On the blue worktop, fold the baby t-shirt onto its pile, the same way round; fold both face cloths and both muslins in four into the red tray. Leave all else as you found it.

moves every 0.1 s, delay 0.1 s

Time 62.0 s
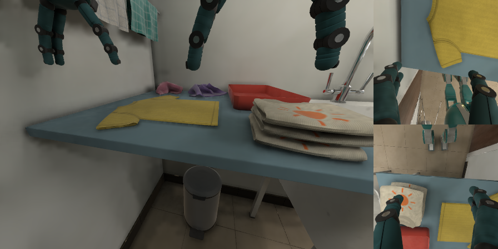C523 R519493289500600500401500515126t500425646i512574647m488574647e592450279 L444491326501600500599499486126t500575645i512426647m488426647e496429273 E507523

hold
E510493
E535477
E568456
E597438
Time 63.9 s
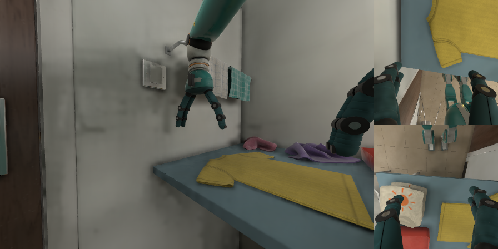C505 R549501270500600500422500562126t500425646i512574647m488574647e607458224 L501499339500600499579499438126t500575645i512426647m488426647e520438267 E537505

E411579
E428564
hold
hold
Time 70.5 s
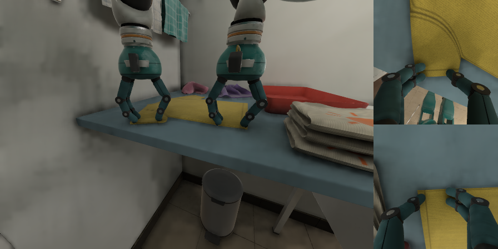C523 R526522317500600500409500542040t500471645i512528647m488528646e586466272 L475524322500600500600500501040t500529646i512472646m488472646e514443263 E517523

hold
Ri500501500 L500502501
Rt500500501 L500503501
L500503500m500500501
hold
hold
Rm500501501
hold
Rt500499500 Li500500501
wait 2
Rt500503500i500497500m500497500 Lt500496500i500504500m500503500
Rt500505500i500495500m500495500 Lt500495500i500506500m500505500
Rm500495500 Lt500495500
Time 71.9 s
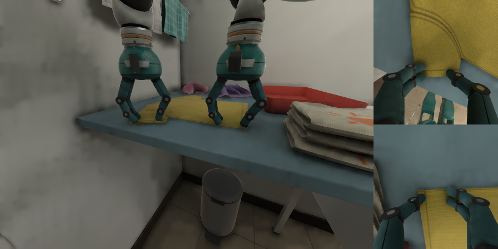C523 R526522317500600501409500542039t500471646i512528647m488528647e586466272 L475524322500600500600500501039t500529646i512473647m488472647e514444263 E517523

R500502500t500505500i500495500m500495500 Lt500495500i500506500m500505500
Rt500505500i500495500m500495500 Lt500495500i500506500m500505500
Rt500505500i500495500m500495500 Lt500495500m500505500
Rt500505500i500495500m500495500 Lt500495500i500505500m500504500
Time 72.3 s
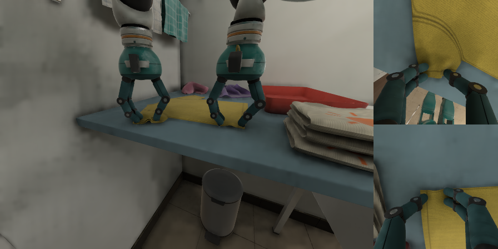C523 R526522317500600500409500542029t500477645i512522647m488523647e586466272 L475524322500600500600500501028t500523646i512479647m488478646e514444263 E517523

Rt500505500i500495500m500495500 Lt500495500i500505500m500504500
Rt500505500i500495500m500495500 Lt500495500i500505500m500504500
Rt500505500i500495500m500495500 Lt500495500i500505500m500504500
Rt500505500i500495500m500495500 Lt500495500i500505500m500504500
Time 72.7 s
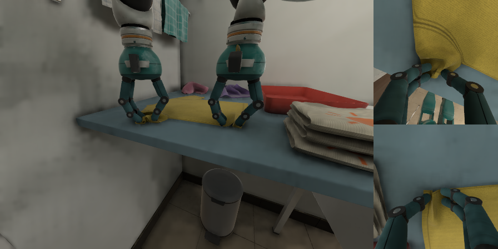C523 R526522317500600501409500542018t500482645i512517647m488518647e586466272 L475524322500600500600500501018t500518646i512485647m488482646e514443263 E517523

Rt500505500i500495500m500495500 Lt500495500i500505500m500504501
Rt500505500i500495500m500494500 Lt500495500i500505500m500504501
Rt500504500i500495500m500494500 Lt500495500i500505500m500504500
Rt500504500i500495500m500494500 Lt500495500i500505500m500505500
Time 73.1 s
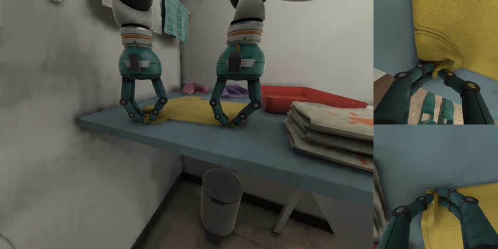C523 R526522317500600501409500542006t500489645i512511647m488513647e586466272 L475524322500600500600500501007t500513646i512490647m488487647e514443263 E517523

Rt500504501i500495500m500494500 L500503500t500495500i500505500m500505500
Rt500504500i500494499m500493499 Lt500494500i500506500
Rt500505500i500494499m500493499 Lt500500499i500506500m500505500
Rt500502499i500493499m500492499 Lt500500499i500506499m500505500
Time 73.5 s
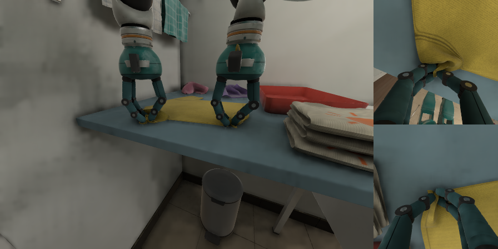C523 R526522317500600501409499542000t500491646i512508647m488509648e586466272 L475524323500600500600500501000t500510646i512494647m488491647e514443263 E517523

Ri500493499m500497499 Lm500506500
Rt500512494i500490495m500489495 Lm500506499
Rt500524487i500482490m500481490 Li500502499m500504499
Rt500532480i500476485m500474485 Lt500488495i500510496m500508496
Lt500477488i500518490m500516491
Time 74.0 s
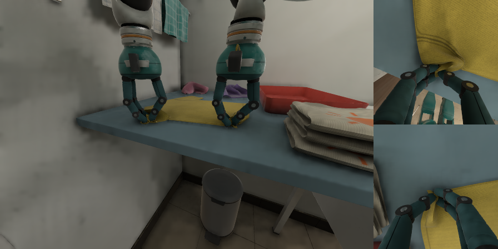C523 R526522317500600501409500542000t500492646i512505647m488507647e586466272 L475524323500600500600500501000t500513646i512497647m488495647e514443263 E517523

Rm500475486 Lt500469481i500525485m500523486
Lm500522487
L499502500i500523486
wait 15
R501500500 L500497500500501500500
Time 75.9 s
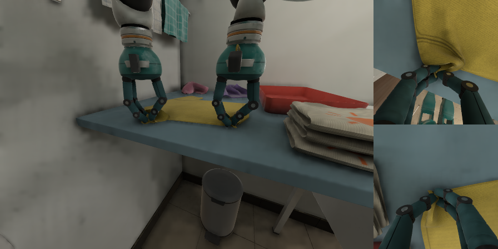C523 R526522317500600501409500542000t500493645i512505647m488506647e586466272 L475524322500600500600500501000t500510645i512499646m488497646e514443263 E517523

R502497500 L500492501500503501500
R502494500 L500485502500505501500
R502492501 L502480503500506500500e496487500
R503491502 L502479506500506500500
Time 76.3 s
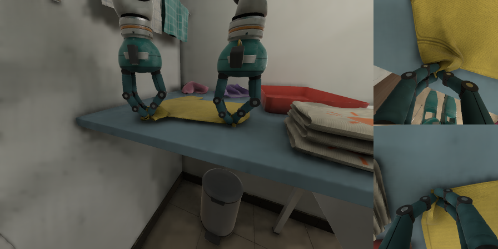C523 R526520316500600500409500542000t500493645i512505647m488506647e587465271 L476518323500600500600500495000t500510645i512499646m488497646e514441262 E517523

R503492502 L503481508500507500500
R503494503 L504483509499507500500
R504493504 L505482512500507500500
R504493505 L506484513500507500500
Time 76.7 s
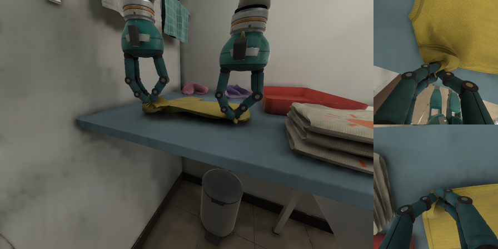C523 R527517317500600500409500542000t500493645i512505647m488506647e587464271 L477511326500600500599500486000t500510645i512499646m488497646e512438262 E517523

R504494505 L506485514500506500500
R504495506 L506487516500506500500
R504496506 L507489517500506500500
R504496506 L508491518500506500500e493495510
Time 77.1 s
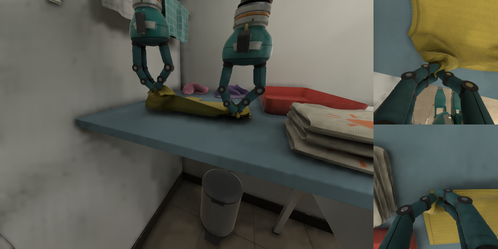C523 R529515320500600500409500542000t500493645i512505647m488506647e587463271 L480505333500600500597500476000t500510645i512499646m488497646e510435265 E517523

R503496506 L508492518500506500500e492495512
R504497507 L508493519500506500500e492497513
R504498508 L508495520500506500500
R504501507 L509499520500507500500
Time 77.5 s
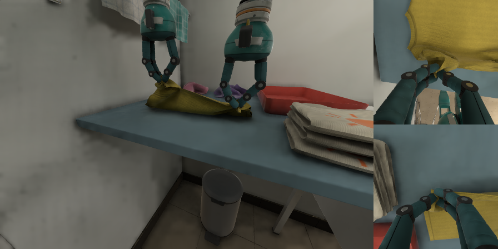C523 R531513323500600500409500542000t500493645i512505647m488506647e586461271 L485502342500600500594500466000t500510645i512499646m488497646e506434272 E517523

R503501507 L508499519500506500500
R503499506 L506498515501505500500
R502499504 L504500511501503500500
R501500502 L503500506
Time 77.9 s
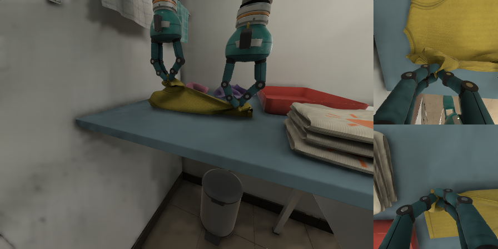C523 R532513325500600500409500542000t500493645i512505647m488506647e585461272 L487501348499600500591500460000t500510645i512499646m488497646e504435276 E517523

L501500502500501500500
hold
hold
hold
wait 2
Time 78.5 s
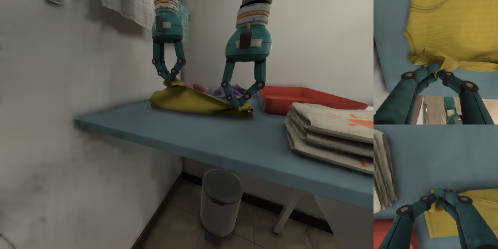C523 R532513326500600500409500542000t500493645i512505647m488506647e585461272 L488501349500600500591500458000t500510645i512499646m488497646e504435277 E517523

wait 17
L500500501
R502500502499500500500 L502502505499501500500
R503501505497500501500 L504504509498503500500
R504501508495500502500 L505506514497506501500e494515515
R506502509495500502500 L507508518497508502500e492520520
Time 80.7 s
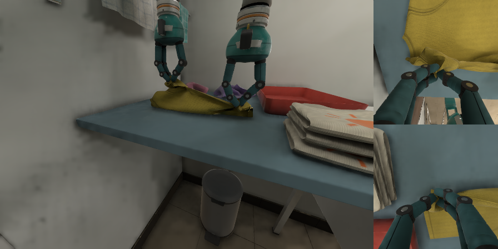C523 R533513327498600497409500542000t500493645i512505647m488506647e584462272 L489502352499600498590500456000t500510645i512499646m488497646e503436279 E517523

R506502510495500502500 L508511519496509502500
R506502509494500502500 L508510519496508501500
R506503508494501502500 L507512518497507500500
R505504507495500502500 L507514517498506500500e485520520
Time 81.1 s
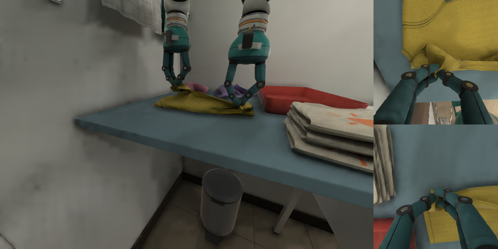C523 R536514331495599488409500542000t500493645i512505647m488506647e580462274 L493506360496600492583499445000t500510645i512499646m488497646e498444289 E517523

R505504507495500502500 L507515516498506500500
R505506507495500502500 L507517514498506500500
R504507506495500502500 L505518513499506500500
R503508504495500502500 L504519510499505500500
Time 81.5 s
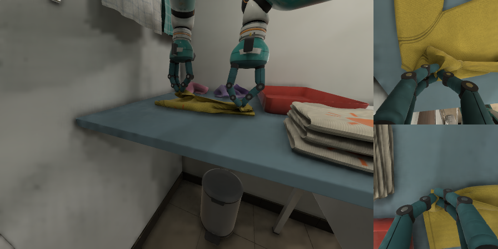C523 R537516333491598481409500542000t500493645i512505647m488506647e574463276 L496513366495599489578497437000t500510645i512499646m488497646e490452297 E517523

R503507503496500502500 L503515507500504500500
R502505502497500501500 L502511505500503499500
R501503501 L501506502
hold
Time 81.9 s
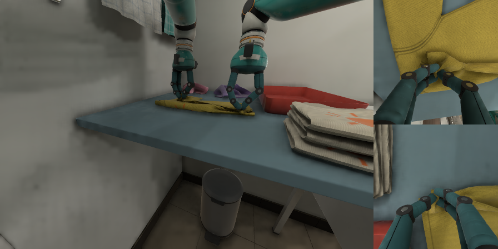C523 R538519334488596475409500542000t500493645i512505647m488506647e569465277 L497519369495599489574496433000t500510645i512499646m488497646e484457302 E517523

hold
hold
hold
R499499498501500499500 L498496498501498500500
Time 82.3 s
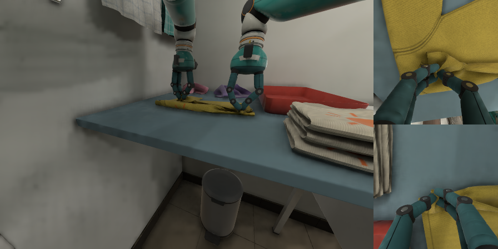C523 R538519334488596475409500542000t500493645i512505647m488506647e568465278 L497519369495599489574496433000t500510645i512499646m488497646e484458302 E517523

R498497496503500499500 L497490494502496500500
R496495494505500498500 L496485489503494500500
R495494492506500498500e518494495 L494483485504493499500
R494495491506500498500 L492485482504492499500
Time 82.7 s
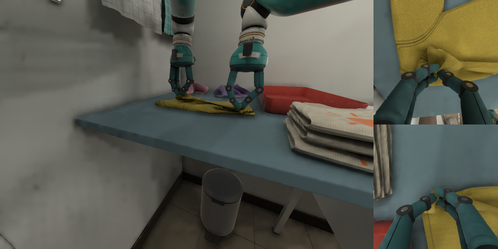C523 R537517332491598482409500542000t500493645i512505647m488506647e575464276 L495514364497600493579498439000t500510645i512499646m488497646e493452294 E517523

R494497490505500497500 L491488481503491499500
R494501490504500498500 L490494479502490500500e519490478
R494499491504500499500 L490494479502489500500e517490478
R494499490504500499500 L491495478502489500500e516493479
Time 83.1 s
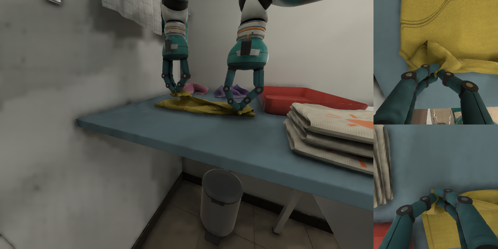C523 R534517329495599488409500542000t500493645i512505647m488506647e579464274 L491511357499600496586499450000t500510645i512499646m488497646e500448286 E517523

R493500490503500499500 L490496477502489500500e515495480
R494500490503500499500 L490497477501489500500
R494499490503500498500 L490498477501489499500
R494499490503500499500 L490499478501489500500
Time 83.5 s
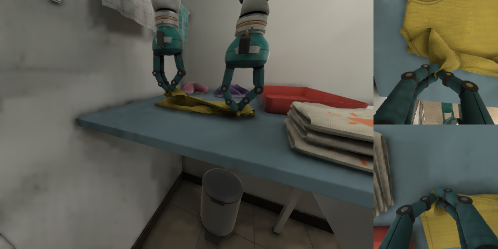C523 R532516325497600494409500542000t500493645i512505647m488506647e583463273 L487509347500600499594500465000t500510645i512499646m488497646e507445277 E517523

R494501491502500499500 L491501478501490500500
R495502492502500499500 L491505479500490500500
R495503492 L491508479500490500500e507501487
R495504492501500500500 L491510480500491500500e506501488
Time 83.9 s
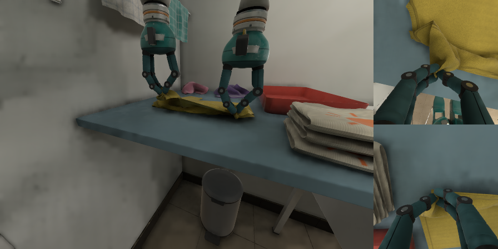C523 R529517321499600497409500542000t500494645i512505647m488506647e585463272 L482510338500600500598500480000t500510645i512499646m488497646e511446270 E517523

R494504491502500499500 L491511480499491500500e505501490
R495505491 L491513479499491500500e504497490
R495505491501500500500 L491513480500492500500e502491491
R495504492501500500500 L492513481500494500500e501490492
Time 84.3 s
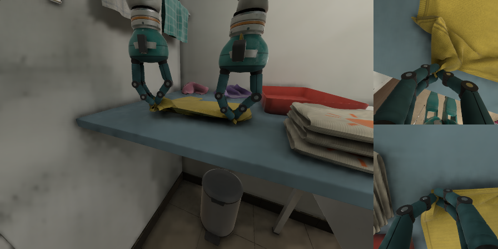C523 R527519318500600499409500542000t500494645i512505647m488506647e586464271 L478515329500600500600500494000t500510645i512499646m488497646e513446265 E517523

R496504491 L492514482500495501500e501493493
R495503491 L492513482500496501500e500492494
R495504490 L492511481e501493493
R496503491 L493506484500499500500e500494495
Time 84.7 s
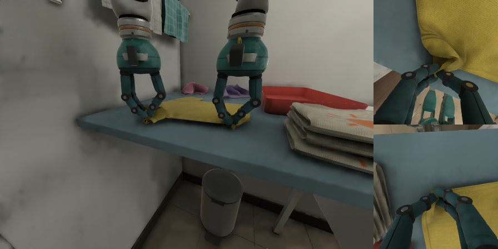C523 R525520314500600500409500542000t500494645i512505647m488506647e587465271 L475521321500600500600500501000t500510645i512499646m488497646e514442261 E517523

R497503492 L495504488e501496495
L497502494e500497498
hold
hold
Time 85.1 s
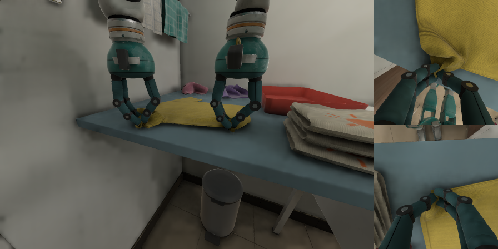C523 R524521311500600500409500542000t500494645i512505647m488506647e587466271 L473523317500600500600500501000t500510645i512499646m488497646e514440259 E517523

hold
hold
R500501500t500529481m500476486 Lt500472483i500522487m500520489
R500502500t500518488i500487491m500485491 L500502500t500481489i500512492m500510493
R500503500t500497497i500506498m500504498 L500503500t500501497i500492498m500492499
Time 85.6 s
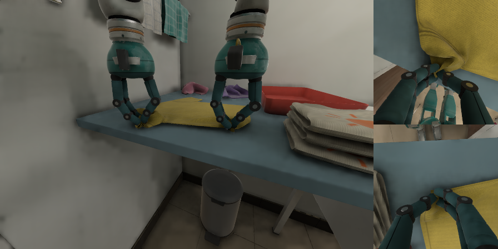C523 R524522311500600500409500542000t500494645i512505647m488507647e587466271 L473523317500600500600500501000t500510645i512499646m488497646e514440260 E517523

Rt500482500i500519500m500517500 Lt500515500i500479500m500479501
R500501500t500479501i500521500m500520500 L500501500t500518501i500476500m500477501
Rt500481502i500519501m500518501 Lt500518502i500479501m500480501
Rt500492501i500508500m500508500 Lt500508501i500490501m500491501
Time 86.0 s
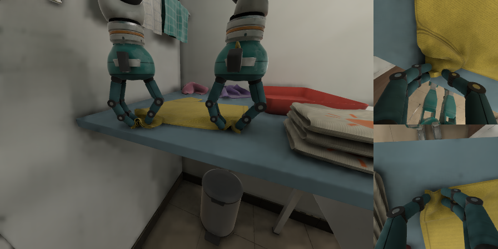C523 R524522311500600500409500542026t500478645i512521646m488521646e587466271 L473524317499600500600501501026t500523645i512480646m488479646e514440260 E517523

Lt500502501m500498501
Lt500499500
Rt500503500i500499500m500498500 Lm500501500
Rt500506498i500496499m500495499 Lt500499500
Rt500508498i500494499m500494499
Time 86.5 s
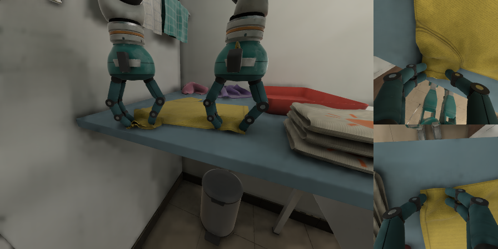C523 R524522311500600500409500542033t500475645i512525646m488525646e587467271 L473524317499600500600501501036t500527645i512474647m488474647e514440260 E517523

Rt500505498i500496499
Rt500502500i500498500m500498500
Rt500494502i500504501m500504501
hold
hold
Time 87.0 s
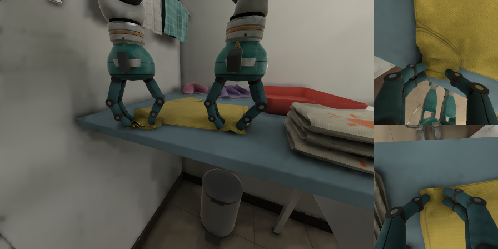C523 R524522311500600500409500542026t500479644i512522646m488521646e587467271 L473524317499600500600501501036t500527646i512474647m488474647e514440260 E517523

hold
hold
R500493500500498500500 L500493500500498500500
R500485500500496500500 L500485501500496500500
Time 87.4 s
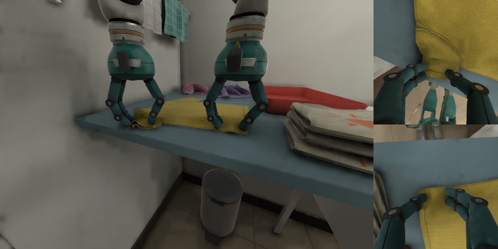C523 R524522311500600500409500542034t500474646i512525646m488525647e587466271 L473524317499600500600501502035t500527646i512474647m488474647e514440260 E517523

R500478500500494500500 L500478501500494500500
R500477500500492500500e500484500 L501477500500492499500
R501482500500489500500 L501482501500489500500
R500488500500485500500 L501489502500485500500
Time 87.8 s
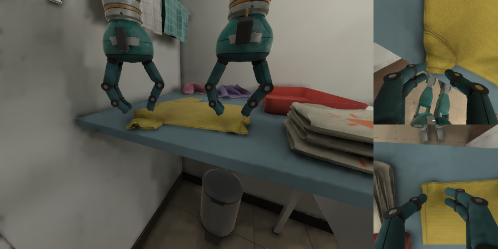C523 R524512311500600501405500530034t500474646i512525646m488525647e587460271 L473514317500600500599500515036t500527646i512474647m488474647e514436257 E517523

R500493500499484500500 L500494502500484500500
R500494501500483499500 L500495501500483500500e499497500
R500494500500483499500 L501495501500483500500
R500494500500483500500 L501494502500484500500
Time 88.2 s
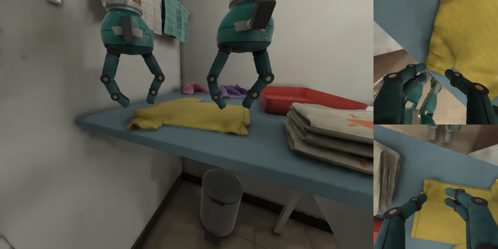C523 R524510311500600500400500505034t500474646i512525646m488525647e587459271 L473511318500600500592500539036t500527646i512474647m488474647e514436257 E517523

R500496500500483500500 L500497501500484500500
R501495500500483500500 L501496501500483500500
R501495500500483500500 L501496501500483500500
R501495500500484500500 L500496502500484500500
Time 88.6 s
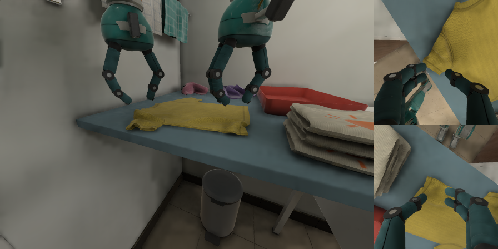C523 R524508311500600500402500482034t500474646i512525646m488525647e587459271 L474510318500600500581500558036t500527646i512474647m488474647e514437257 E517523

R501496500500484500500 L500497502500484500500e498497502
R501497500500483500500 L501497501500483499500
R501497500500483500500 L501497501500483499500
R501496500500483500500 L501497502500483500500
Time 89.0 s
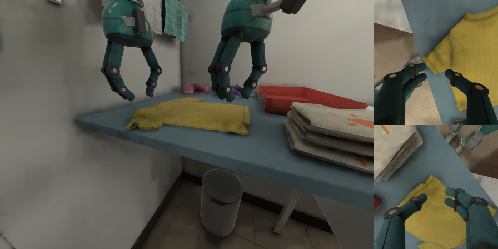C523 R524506311500600500409500458034t500474646i512525646m488525647e587458271 L474508319500600500564500577036t500527646i512474647m488474647e514436257 E517523

R501498500500483500500 L501498502500483500500e500501501
R501498500500483500500 L501498501500484500500
R501498500500483499500 L500498501500484500500e500498499
R501499500500483499500 L500499502500483500500
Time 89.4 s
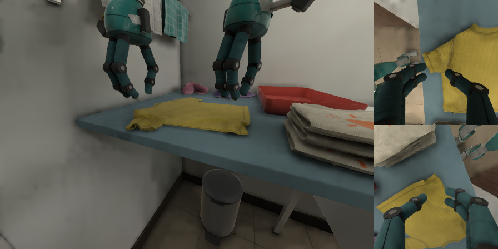C523 R525505311500600500423500436034t500474646i512525646m488525647e587458270 L474507319500600500543500590036t500527646i512474647m488474647e514437258 E517523

R501498500500483500500 L501499502501483500500
R502498500500484500500e501496499 L501499502500484500500e500500500
R502500499500484500500 L501500501500484500500
R501499500500484500500 L501499501500484500500
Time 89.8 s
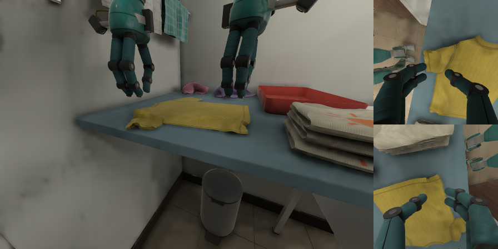C523 R526504311500600500442500419034t500474646i512525646m488525647e588457270 L474506320500600500519500598036t500527646i512474647m488474647e514437258 E517523

R501500500500486500500 L501500501500487500500e500500500
R501500500500490500500 L500500501500491500500
L500500501500495500500
hold
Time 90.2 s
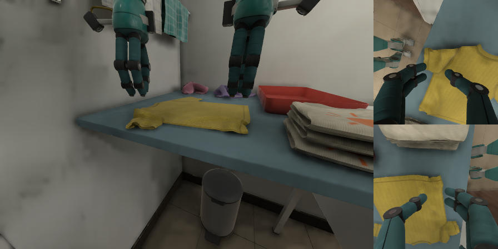C523 R526503311500600500457500409034t500474646i512525646m488525647e588457270 L475506321500600500501500600036t500527646i512474647m488474647e514437258 E517523

hold
hold
R501505500500499500500t500503499i500499500m500498500 L499504498500501500500t500497499i500502499m500502499
R502511499t500510497i500494499m500493498 L498509497500502500500t500488497i500509498m500509498e500498499
R504517499500498500500t500503499i500499500m500498500 L497514496500503500500t500497499i500502499m500502499e500501501
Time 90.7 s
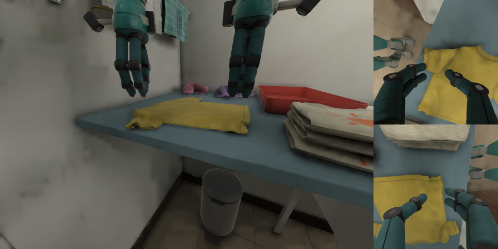C523 R526504311500600500458500409034t500474646i512525646m488525647e588458270 L474507321500600500501500600035t500526645i512474647m488475647e514437258 E517523

R504520499500497500500t500510497i500493498m500493498 L497517496500504500500t500489497i500509498m500509498e500502502
R503522498499497500500t500497502i500500501m500501501 L497521496500504500500t500504501i500499501m500499501e502506502
R502521499500498500500 L498520498500503500500e501504503
R501523500 L499522498500502500500e501506504
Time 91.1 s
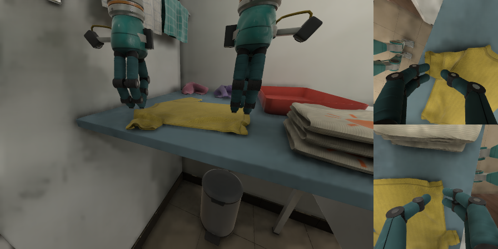C523 R528513310500600500461500408020t500482643i512520645m488519645e590462269 L473514319500600500507500600019t500517643i512481645m488482645e514438259 E517523

R500521500500499500500e501508499 L500521500t500503501m500498501e500507504
R500517500t500499500e500507499 L500517500e500507504
R500511500 L500512500
R500508499 L500509499
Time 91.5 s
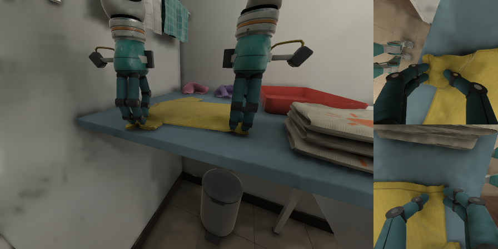C523 R528522311500600500462500407028t500477646i512523647m488522647e591468269 L473524318500600500508500600028t500523645i512478646m488478647e514442261 E517523

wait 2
Lt500499501i500499501
R500501501t500505500i500494500m500495500 L500501501t500496500i500504500m500504500
R500501502 L500501503
R501501503t500505500m500495500 L500502504t500495500m500504500
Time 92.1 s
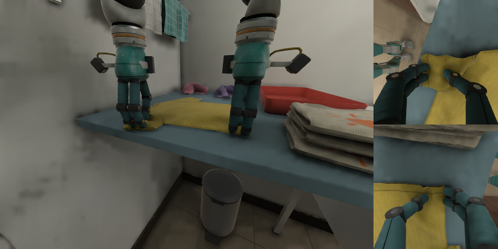C523 R528523311500600500462500407024t500479645i512520647m488520647e590468269 L473524319500600500508500600025t500522645i512480646m488480646e514442262 E517523

R501501503t500505500i500494500m500495500 L500502504t500495500i500504500m500504500
R501501503t500505500i500494500m500495500 L500501503t500496500m500504500
R501501504t500505500i500494500m500495500 L500501503t500496500i500504500
R502501504t500505500i500494500m500495500 L500502504t500496500i500504500m500504500
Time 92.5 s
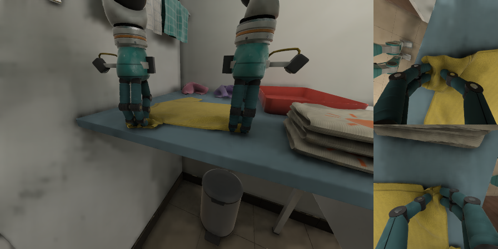C523 R528523312500600500462500407012t500485645i512514647m488514647e590468269 L473524320500600500508500600016t500517645i512484646m488484646e514442262 E517523

R502501503t500504500i500494499m500495500 L500501504t500496501m500504501
R501501503t500504500i500494499m500495500 L500501504t500496501i500503501
R501501503t500504501i500494500m500495500 L500501504t500496500i500503500m500504500
R501501503t500504500i500495500m500495500 L500502503t500495500i500504500m500505500
